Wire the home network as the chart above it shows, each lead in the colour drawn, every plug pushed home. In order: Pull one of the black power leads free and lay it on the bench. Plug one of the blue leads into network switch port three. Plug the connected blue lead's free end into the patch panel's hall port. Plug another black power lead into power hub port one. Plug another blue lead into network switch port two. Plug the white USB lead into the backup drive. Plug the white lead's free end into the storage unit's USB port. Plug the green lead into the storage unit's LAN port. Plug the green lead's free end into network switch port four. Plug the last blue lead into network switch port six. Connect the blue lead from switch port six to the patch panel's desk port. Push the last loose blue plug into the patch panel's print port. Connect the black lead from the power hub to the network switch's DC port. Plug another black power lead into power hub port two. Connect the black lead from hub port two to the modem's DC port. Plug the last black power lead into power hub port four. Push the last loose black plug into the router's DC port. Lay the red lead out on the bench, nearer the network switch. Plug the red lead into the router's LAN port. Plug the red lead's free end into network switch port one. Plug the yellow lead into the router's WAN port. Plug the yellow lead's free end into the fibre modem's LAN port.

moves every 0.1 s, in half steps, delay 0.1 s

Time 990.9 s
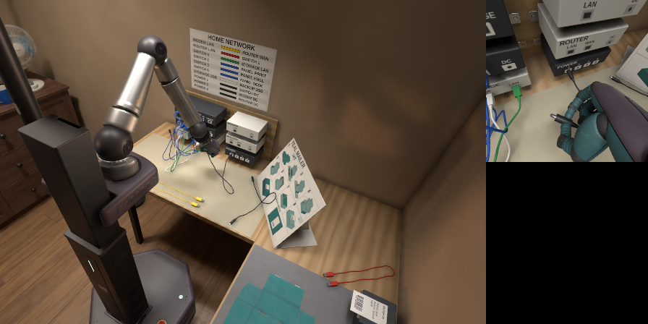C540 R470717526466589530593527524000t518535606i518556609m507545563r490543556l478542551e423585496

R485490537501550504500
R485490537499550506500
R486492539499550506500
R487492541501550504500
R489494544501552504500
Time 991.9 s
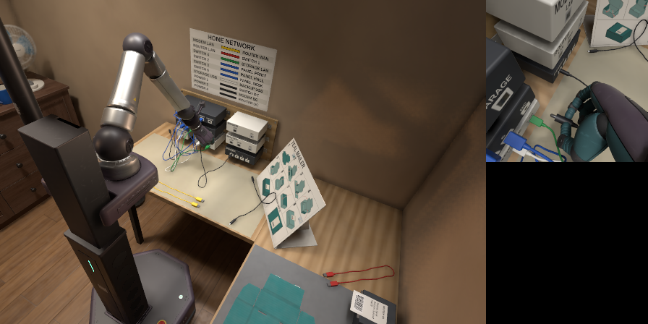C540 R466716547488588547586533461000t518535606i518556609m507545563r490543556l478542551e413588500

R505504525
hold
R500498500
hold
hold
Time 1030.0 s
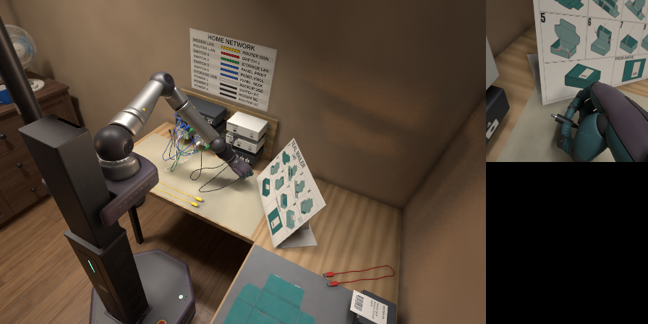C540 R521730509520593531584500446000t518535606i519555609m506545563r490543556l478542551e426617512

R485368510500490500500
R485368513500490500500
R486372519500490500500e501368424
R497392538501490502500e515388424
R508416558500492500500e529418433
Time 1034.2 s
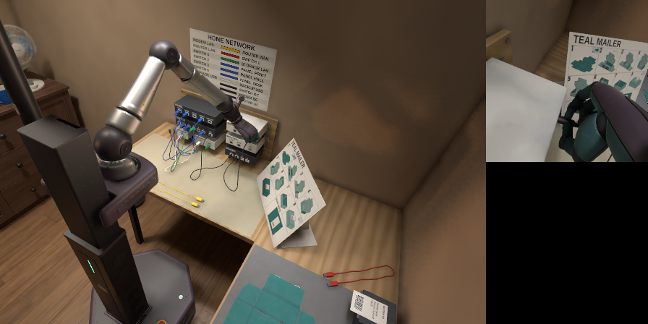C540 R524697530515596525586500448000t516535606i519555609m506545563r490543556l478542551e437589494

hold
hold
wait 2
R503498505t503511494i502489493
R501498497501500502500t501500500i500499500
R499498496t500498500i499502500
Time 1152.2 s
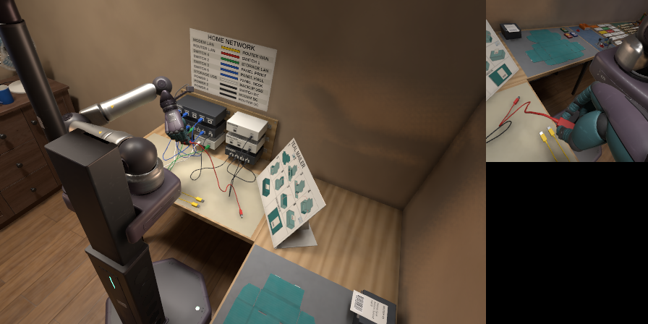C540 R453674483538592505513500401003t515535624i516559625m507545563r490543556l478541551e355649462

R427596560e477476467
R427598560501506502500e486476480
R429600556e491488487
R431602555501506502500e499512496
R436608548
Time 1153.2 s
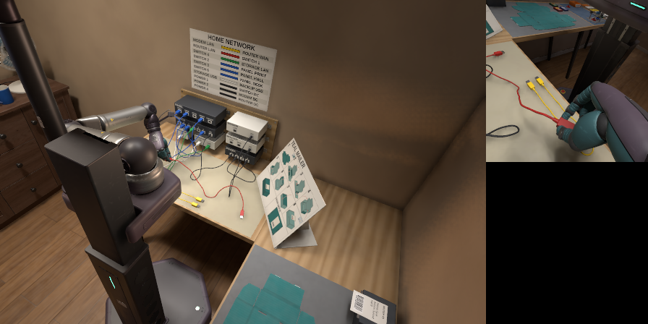C540 R427718504538592502507500400003t515535624i516559625m507545563r490543556l478541551e354656459

R464622525e521552513
R469620519e522538519
R481604511e521520524
R490586507e518500526
R497554502e512496521
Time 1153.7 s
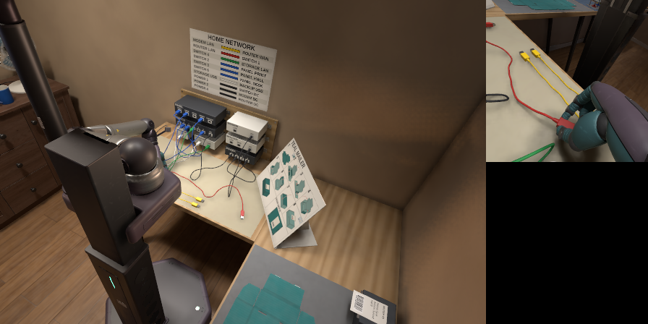C540 R421741508538593502506500400003t515535624i516559625m507545563r490543556l478541551e358663463

hold
hold
R501500497
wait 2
Rt502513496i502486495
Rt499500500i500499500
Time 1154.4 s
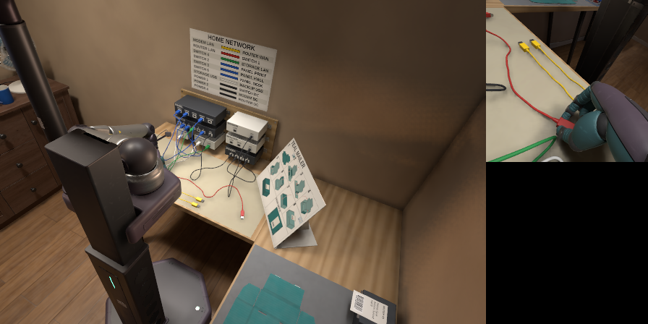C540 R421745509537593503506500400003t515535624i516559625m507545563r490543556l478541551e359662464

Rt500498500i500502500
Rt500497500i500504500
Rt501495500i500506500m500500502r500499502l500499501
Rt500495500m500497504r500499504l500499504
Rt500497500i499502500m500500505l500499503
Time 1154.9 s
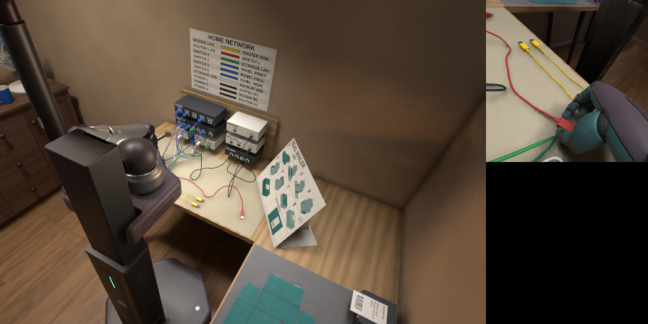C540 R421745509537593503506500400011t515529624i516565626m507545564r490542557l478541552e359662464

Rm500500506r500499506l501499505
Rm500500503r500499505l501499504
Rm499500502r500499505l501499504
Rm499500502r500500502l500500502
Rr500500501
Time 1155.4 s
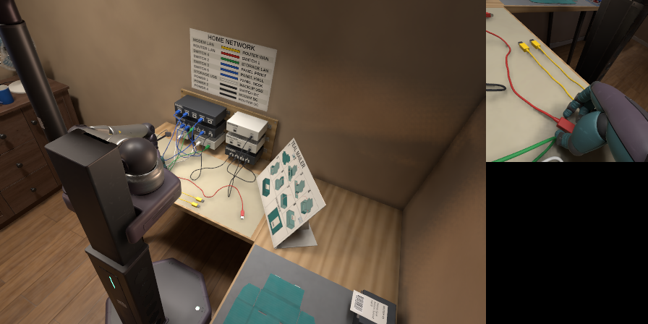C540 R421745509537593503506500400013t515527624i515566625m506543570r490540565l479539559e359662464

Rm500500502
Rm500500502
R501482497m500500502
R501456497m500500502
R503422491499496503500
R505392482498488508500e470436477
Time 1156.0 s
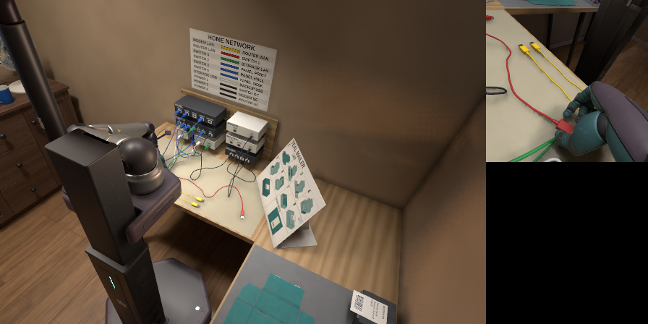C540 R421739509537593503507500400013t515527624i515566625m506543574r490540566l478539559e357659464

R516378467499480516500e464428464
R527378455496470522500e465426459
R546392447494464526500
R564408442492460527500
R582426439490458528500
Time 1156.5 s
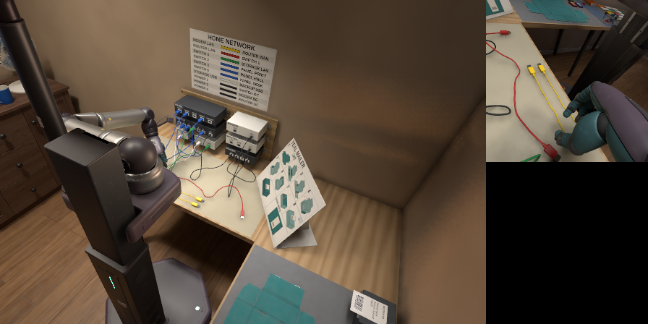C540 R426717501522597506526500404013t515527624i515566625m506543574r490540566l478539559e352644458

R594438439489458527500
R602450440486458526500e520450533
R608462441485458525500e527462542
R611474443484458526500e541470559
R614484444483458524500e549474568
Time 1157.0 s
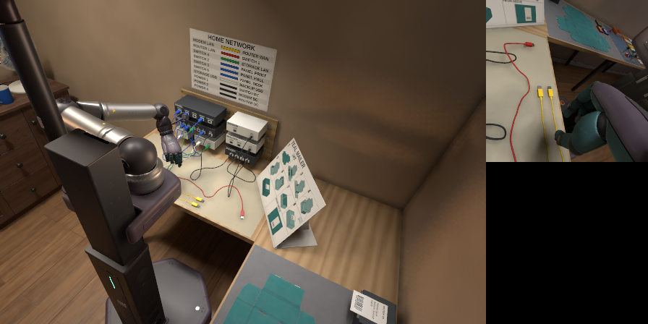C540 R445707489501600501553500415013t515527624i515566625m506543574r490540566l478539559e355633464

R615494445481458522500e559480576
R616504447480458521500e570486581
R616510450479458522500e579490584
R614512451477458520500e588494583
R614514451476458519500e589500577
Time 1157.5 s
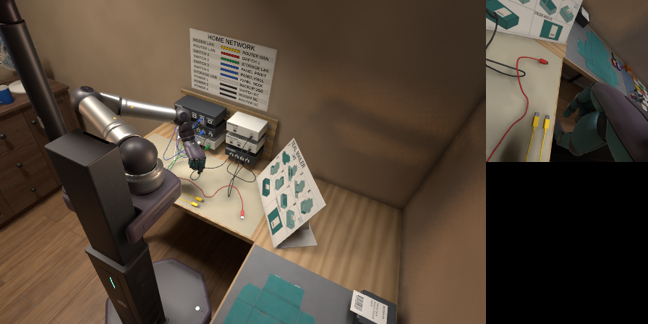C540 R468707478487598485575500434013t515527624i515566625m506543574r490540566l478539559e370629481

R614514451475458517500e593504572
R613516452474458515500e596512566
R613514452475458512500
R611516453473458511500
R610518452472456509500
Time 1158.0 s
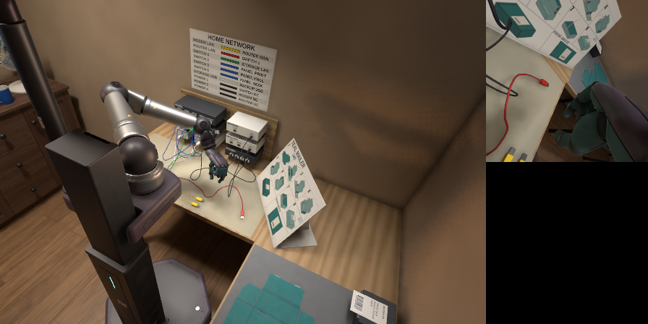C540 R491710468483592464591500459013t515527624i515566625m506543574r490540566l478539559e390630494

R609528454471458508500
R608542456471458508500e590542536
R598566460476464504500e588562530
R586590466482472502500
R570606474
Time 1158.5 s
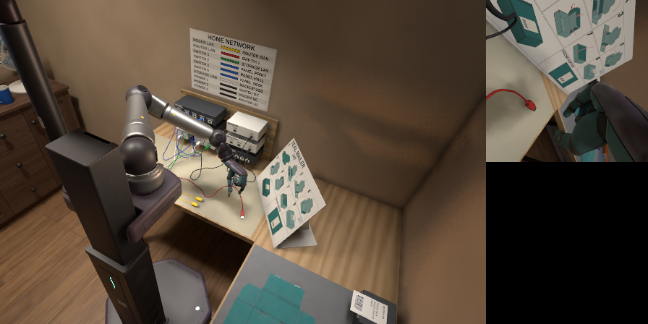C540 R512719458491582444599500485013t515527624i515566625m506543574r490540566l478539559e409639502

R556606479496492501500
R538586484
R520552491
hold
hold
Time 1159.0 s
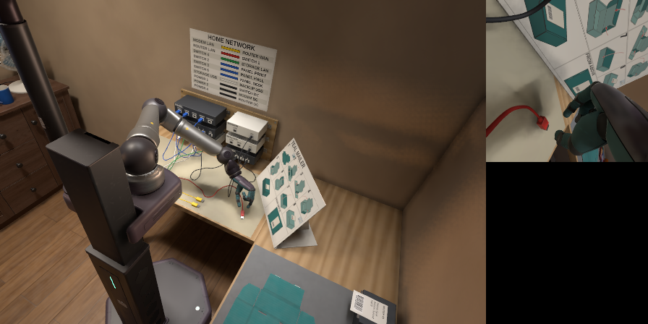C540 R519734456493581442599500488013t515527624i515566625m506543574r490540566l478539559e419650503

hold
hold
R499512496508494497500
R497526492518488495500
R493538490524484493500
R493540490524482493500
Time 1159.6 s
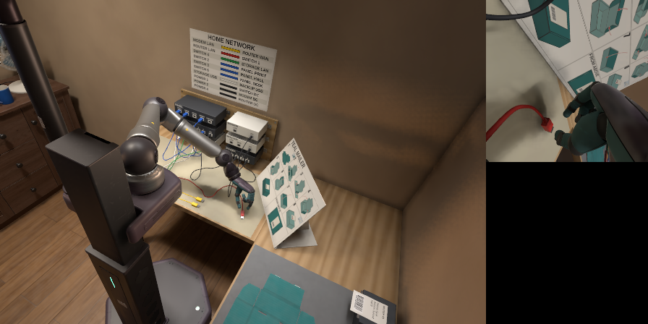C540 R519738455497585448600499493013t515527624i515566625m506543574r490540566l478539559e421646503

R495538493518488495500
R499534496
R501524497
hold
hold
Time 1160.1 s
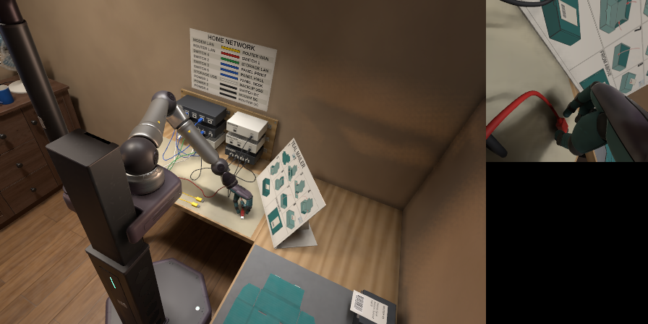C540 R519744455502589454600497498013t515527624i515566625m506543574r490540566l478539559e429641504

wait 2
Rt500505500i501494500
hold
Rt500505500i501494500
Rt500504500i501494500
Rt499500500i500498500
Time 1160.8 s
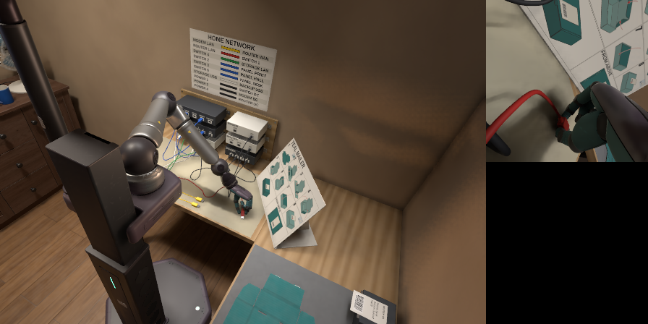C540 R519745455502589454600497498005t515532625i516561626m506543574r490540566l478539559e429641504

Rt500504498i500495498
Rt501509497i501492497m500500497r500500497l501500498
Rt502512496i502490496
Rm500500497r500500497l501500497
Ri501490497m500500497r500500497
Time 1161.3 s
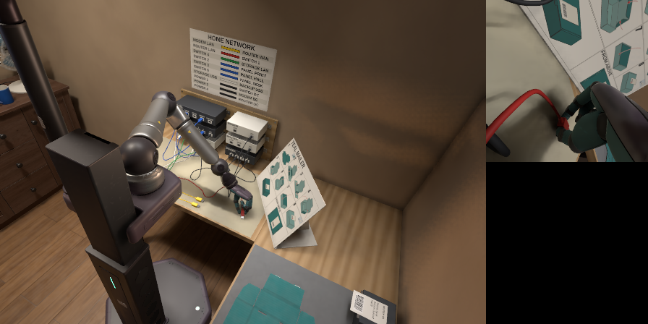C540 R519745455502589454600497498003t515533624i516559625m506543571r490540563l479539557e429641504

Rt501511497m500500497l500500498
Rm500500497r500500497l500500498
hold
Ri502489496m500500497r500501497l500501498
R499494498t501513496i502486495m500500497l500501498
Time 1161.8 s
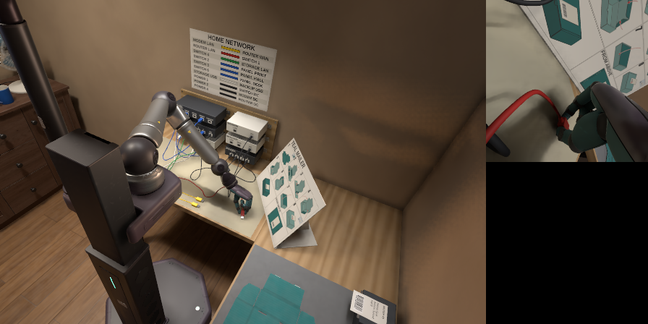C540 R519745455502589454600497498003t515533624i516559625m506544567r490540559l479540554e429641504

R499470498t502522492i504479491
R501438497500498500500t503526490i505476489m500501498r499501499l500501499
R501404497500488500500i504475488m500501498l500501499
R501384497500478500500r500501499l500501499
R498388497498466501500r500501499
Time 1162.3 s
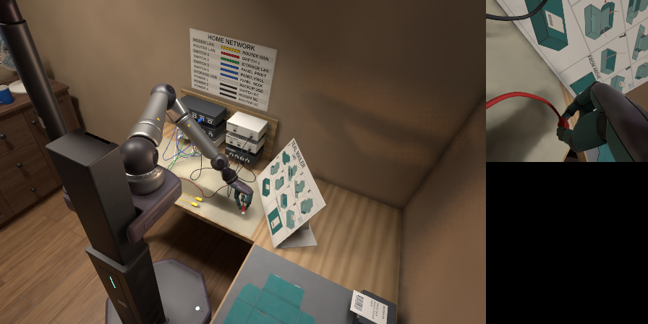C540 R519732455504589454600497503003t515534624i517558625m506545563r490542557l478541552e431626503

R495400496497456499500
R495414496496452501500
R494420499497448499500
R490424500497448499500
R482432502499448498500
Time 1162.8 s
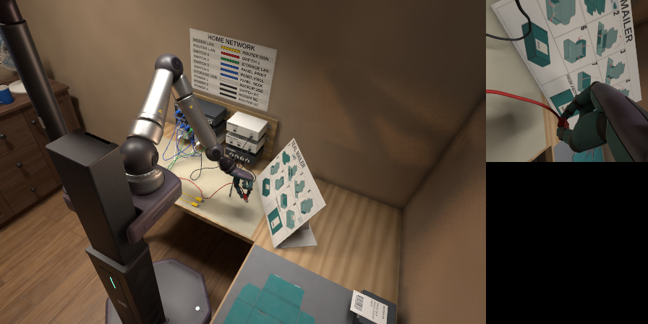C540 R518713455519588456594497535003t514534624i517558625m506545563r490542556l478542551e442594490

R466454511497450499500t505526490r500501499e522420437
R451480521497450499500e513452459
R442496532497450499500e500474478
R439500539499448498500
R441494545499448498500
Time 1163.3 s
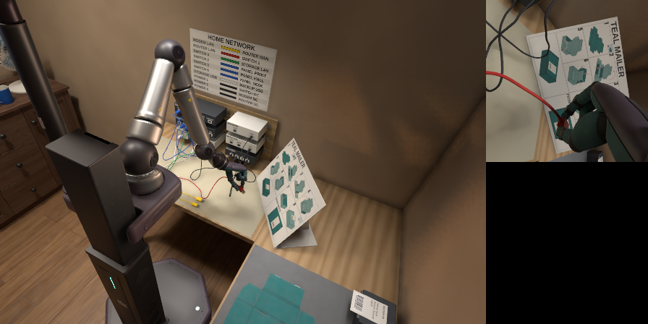C540 R510708460534587464575498566003t515534624i517558625m506545563r490543556l478542551e443583482

R442490547499448498500
R445488547499450498500
R445486547499450498500
R445486547499450498500
R447484546499448498500
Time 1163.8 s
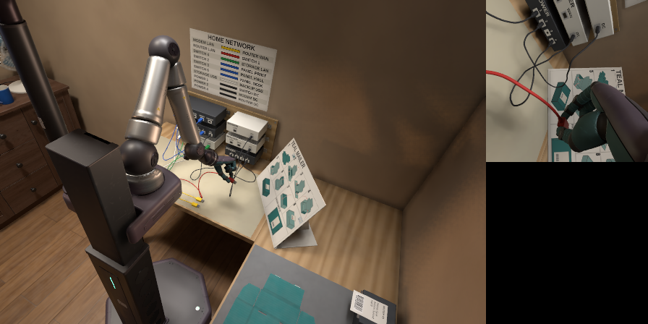C540 R499706471546586477547498588003t515534624i517558625m506545563r490543556l478542551e439580479

R447484546499448498500
R448484545499448498500t505526489
R449486547499450498500
R451486548499450498500
R455488550501450497500
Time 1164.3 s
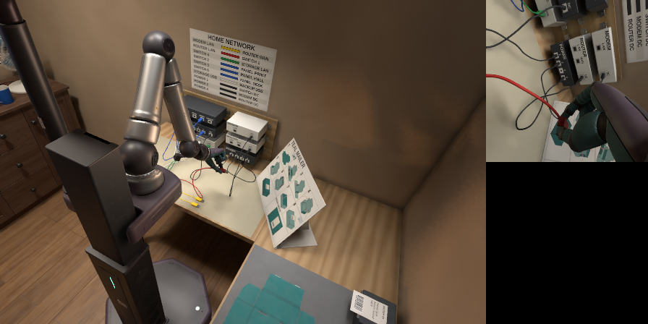C540 R489703481553585494513499599003t516534624i517558625m506545563r490543556l478542551e437576476

R460488554501448497500
R468492560501448497500
R478496563501448497500
R489500566501448497500
R498504564501450497500
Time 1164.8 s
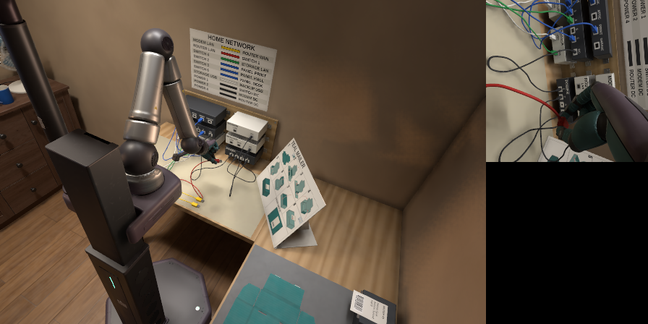C540 R482701495553583514476499597003t516534624i517558625m506545563r490543556l478542551e438574474

R508508565501450497500t506526489
R516510562502450499500e537524518
R521512563502448499500
R525514561502448499500
R527514561501448497500
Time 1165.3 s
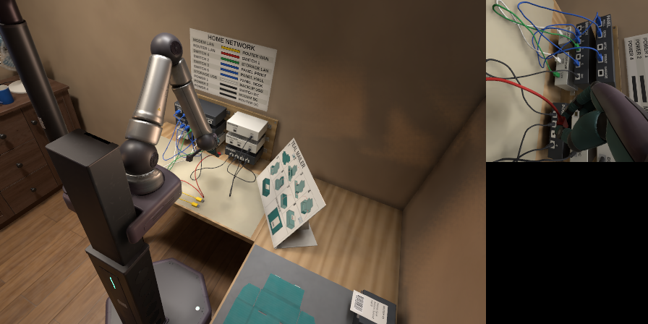C540 R485704509547582532444499583003t519534624i517558625m506545563r490543556l478542551e445579477

R527516561501448497500t502525490
R527516561503448498500
R528518563502450499500
R534524571502452499500
R538528581502456499500
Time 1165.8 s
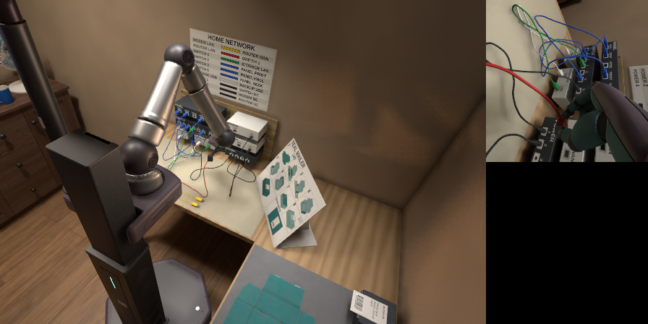C540 R490707523533581547418500558003t519534624i517558625m506545563r490543556l478542551e453587482

R538530581502468499500
R532526572502480499500
R521516549
Rt501526489
hold
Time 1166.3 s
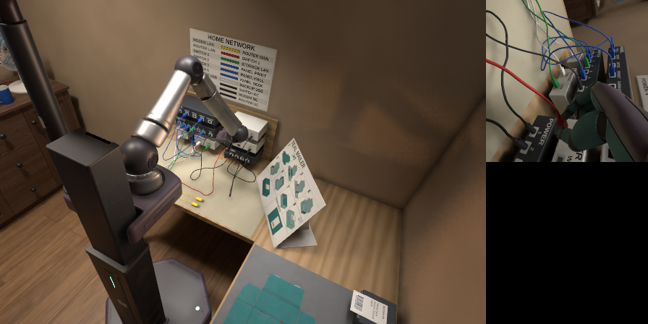C540 R496712536526581552410500544003t518534624i517558625m506545563r490543556l478542551e458597487

hold
hold
hold
R503502501506496498500
R504504502513494498500
R507506503516490499500
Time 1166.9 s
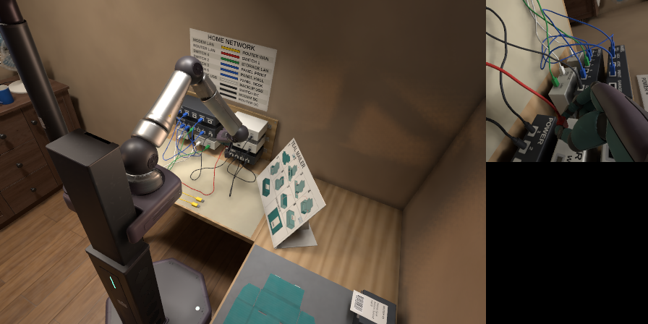C540 R496712537526580554410500544003t518534624i517558625m506545563r490543556l478542551e459598487

R506506501516490499500
R505504504512492499500
R505502507
R506500508t501525489
R505500507
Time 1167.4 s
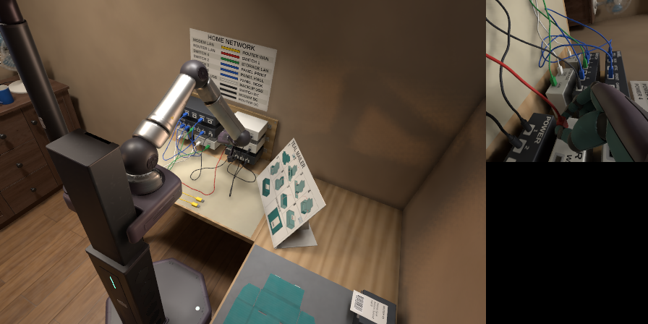C540 R497713539524575562408497539003t518534624i517558625m506545563r490543556l478542551e463601487

hold
R501498502
R501498502
hold
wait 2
R502498503502498499500t502532485i505469483
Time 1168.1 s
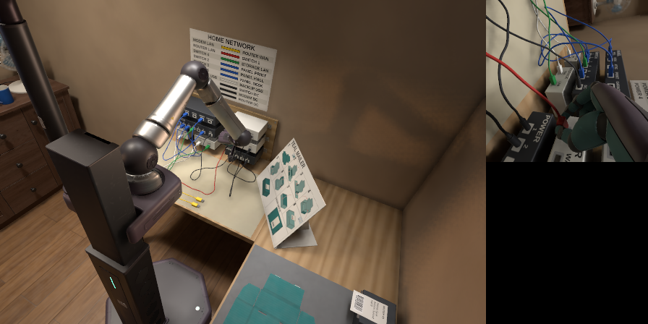C540 R497713539524575562408497539003t518534624i517558625m506545563r490543556l478542551e463601487

R505498507502496499500t502533484i506467482
R508498509502494499500i506467482
R510498510500494500500
R511498512500494500500
R512498514500492500500
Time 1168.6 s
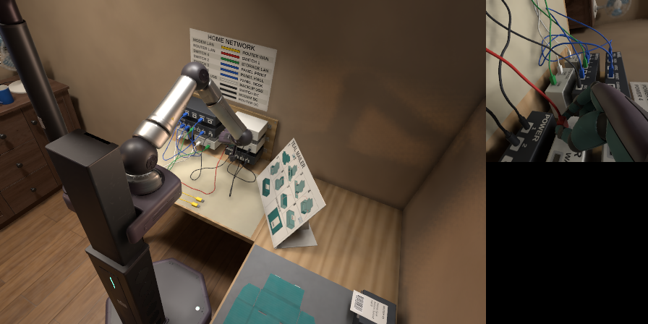C540 R498713540521575563407497535002t518534624i516558625m506545563r490543556l478542551e464603488

R513498515
R514498517502494499500
R514498520t500532485
R514500520
hold
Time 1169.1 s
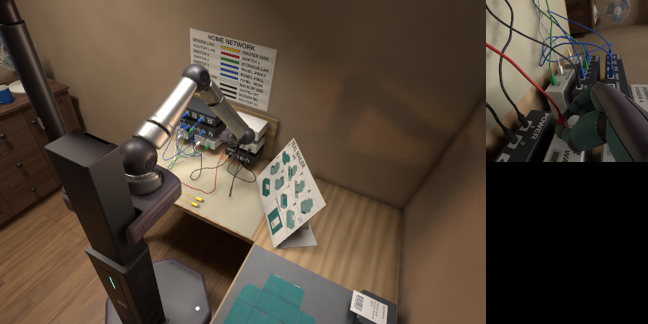C540 R499713542519575563405497532002t519535623i516559625m506545563r490543556l478542551e465604488

Rt501532484
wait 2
R503498505t500517494i503482493
R499498498t500499500i500499500
R498498497t500497500i500501500
R498498497t500495500i500503499
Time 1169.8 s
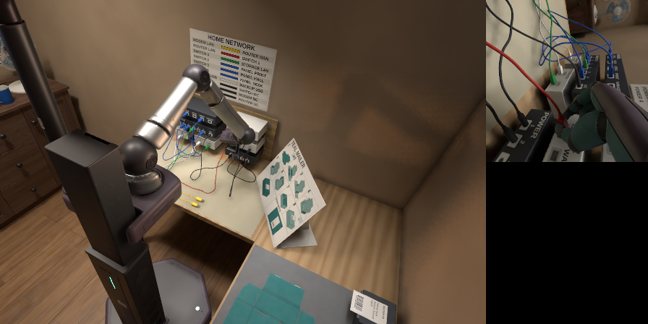C540 R499713542519575563405497532004t520534623i516561626m506545563r490543556l478542551e465604488

R499498496t498494500i500505499m500500502r500499502l500499501
Rt496494501i499505500m500499505r500496503l500500503
Rt496497501m500499504r500499505l500499504
R498494494m500499507r500499503l501497504
R495478482r500501505l501498504
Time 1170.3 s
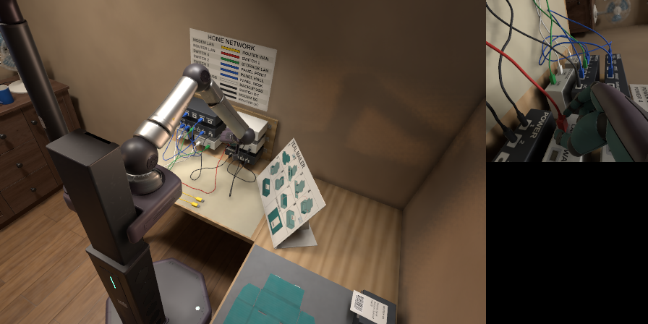C540 R499713541519575564405497532013t516527624i515567625m507543567r490541560l478541555e465603488

R486460466500502500500i500499500m500500505l501499504
R471446450494510502500r500501503e459436482
R453442442486522505500r500500502
R442450447480532509500m500501501
R442460457476538511500r500499501
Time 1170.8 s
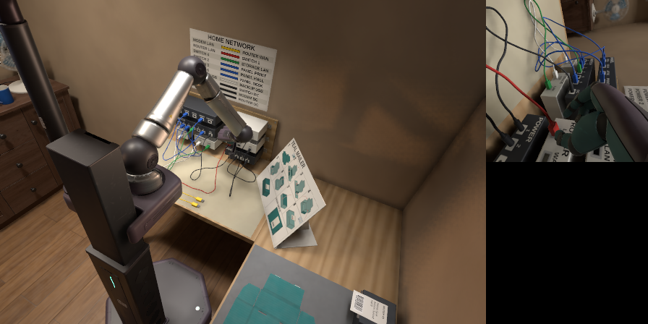C540 R494705534523577559408498539012t515527624i515566625m507543573r490541565l479539559e456591484

R445472465476540514500r500499501
R448480470476540514500
R446484471477540516500
R445488472478540517500
R445492472477540520500
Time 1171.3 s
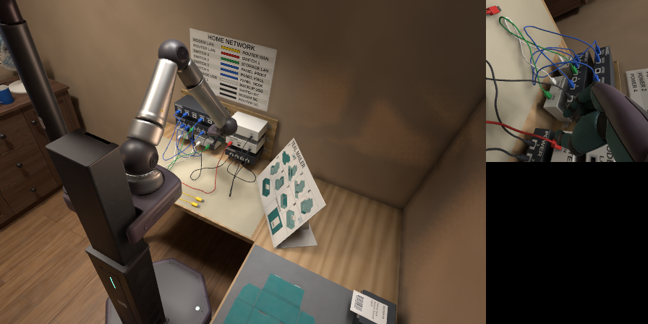C540 R483700526528588538422498563013t515527624i515566625m507544574r490540566l479539559e444580479

R446496474480542521500
R446498474481540522500
R446500474481540522500
R448504473483540524500
R449506474484542523500
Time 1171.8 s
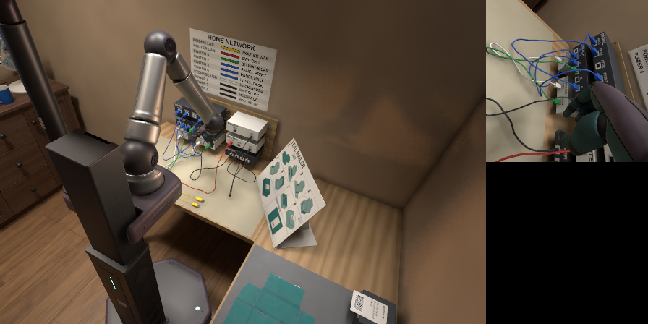C540 R472700520522596518444498583013t515527624i515566625m507544574r490540566l479539559e437574474

R449508474485542525500
R449508474488540525500
R449510472489540527500
R450512473492540527500
R450512473493540529500e487498499
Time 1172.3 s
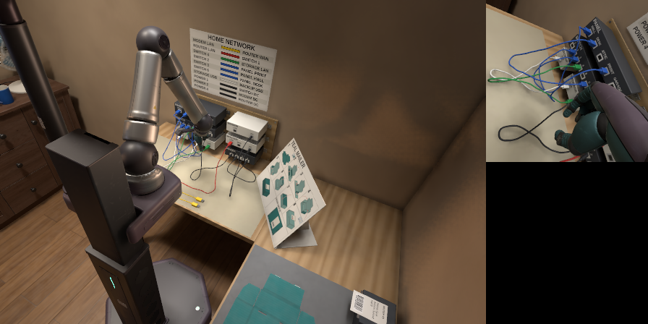C540 R461702515508600504470499595013t515527624i515566625m507544574r490540566l479539559e434572471

R449512472495540528500
R449512472496540529500
R449514472498542528500
R452520472499542527500
R451524475500540529500
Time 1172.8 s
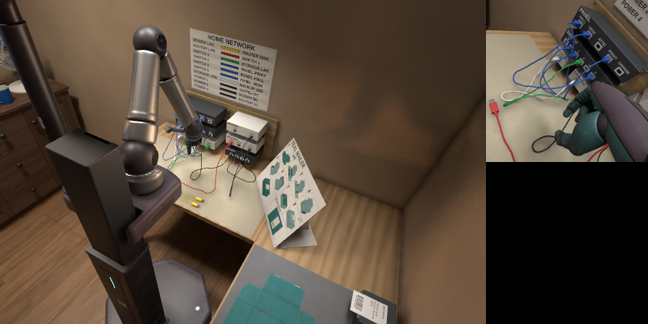C540 R449705510488599501499499600013t515527624i515566625m507544574r490540566l479539559e432572472

R454530478502540528500
R455536480505540528500
R459542482506540527500
R463546484508542529500
R468552488509542528500
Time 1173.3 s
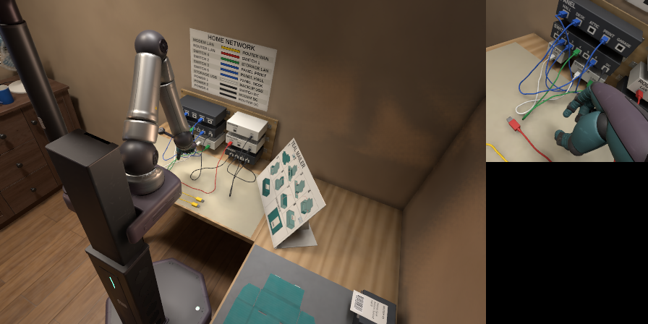C540 R439712506470595509527499596013t515527624i515566625m507544574r490540566l479539559e431580481

R468558493511540527500e501590572
R464576498510534522500e494614579
R458592502510528518500e486630579
R457600508e483630567
R460592505503510505500e481612550
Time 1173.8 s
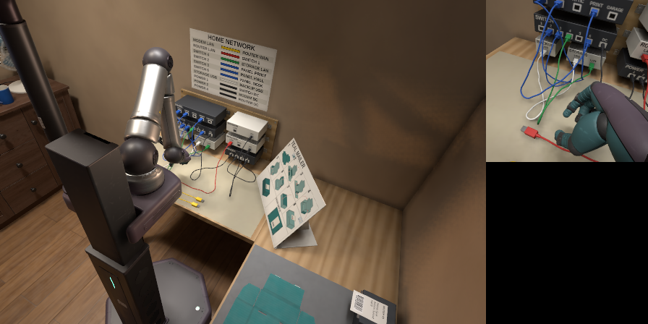C540 R430728507459588525552500586013t515527624i515566625m507544574r490540566l479539559e430602496

R472562505e483574528
R486532500e492538513
Re495512503
hold
hold
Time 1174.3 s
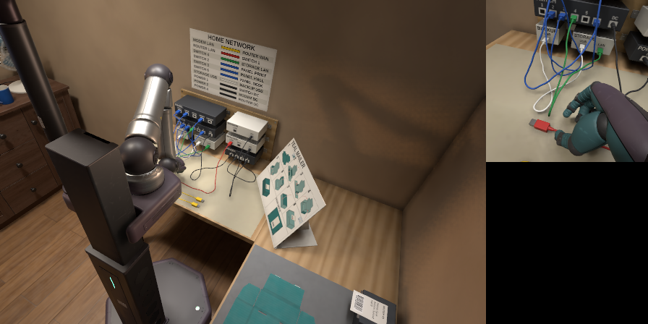C540 R427737508459587526553500585013t515527624i515566625m507544574r490540566l479539559e428612499

hold
R491510501
R484524501499502498500
R482536502498502497500
R485540503497502495500
R485534506497502495500
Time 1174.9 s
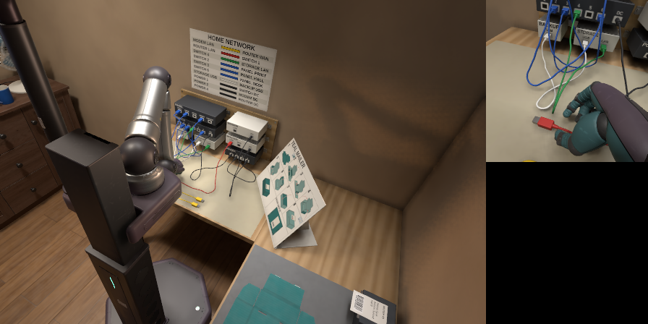C540 R424741508460588525554500584013t515527624i515566625m507544574r490540566l479539559e425616501

R478526510498502497500
R471516515
R472508516
R480502514
R491498508
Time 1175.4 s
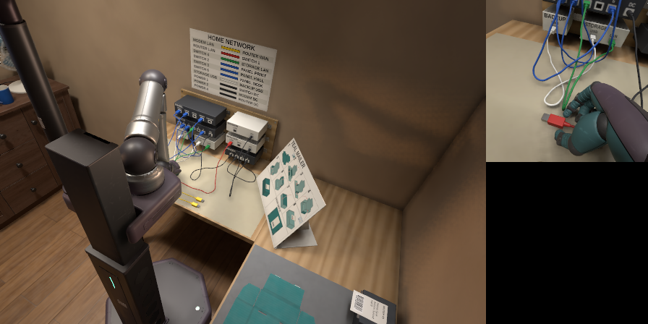C540 R420745511462589525555500584013t515527624i515566625m507544574r490540566l479539559e421618501

R498498504
hold
hold
R502498499
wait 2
Rt500504500i501495500
hold
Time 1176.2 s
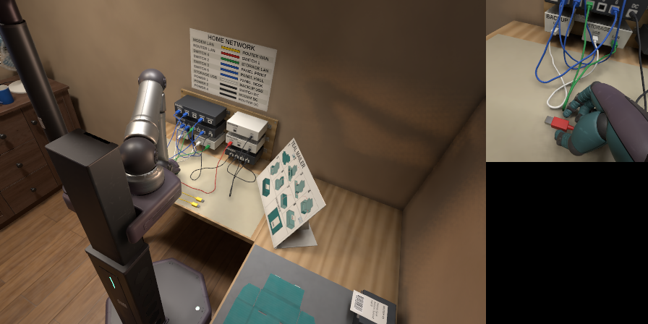C540 R419745512462589525554500584011t515528624i515565626m507544574r490540566l479539559e421617501

Rt500504500i501495500
Rt500504500i500495500
Rt500504500i500495500
Rt500501500i500498500
Rt500506499i501492498m500500499r500500499
